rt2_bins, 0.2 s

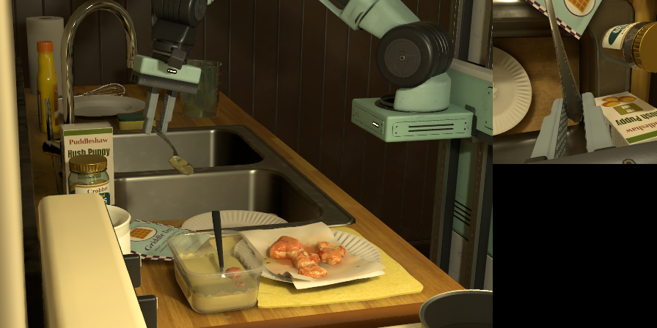R 730 -98 290, 23 7 -97, 96 17 24, 17. Camera 959 1309 639, -26 -92 -28, -96 27 2

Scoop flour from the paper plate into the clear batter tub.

0 128 128 128 128 128 128 255
